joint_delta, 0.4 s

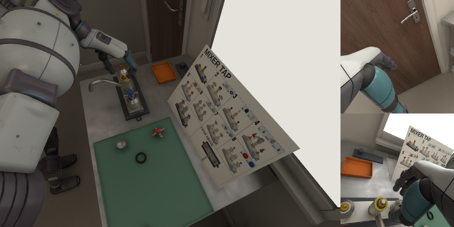R joints 147 41 -92 116 72 -101 101, 715 -121 178, 0 1 -100, 86 -51 -1, 47, tips 21 24 153, 34 92 155, 9 92 155. L joints 91 67 -19 108 69 -97 24, 706 475 205, 0 0 -100, -100 0 0, 119, tips 22 14 152, 30 -130 154, 6 -130 154. Torso joints 277. Base. Camera 691 -611 618, 23 47 -85, 91 -41 2

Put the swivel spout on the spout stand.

R490455484472503464588501t500500500i500500500m500500500 L499500501500501501500500 B500500500
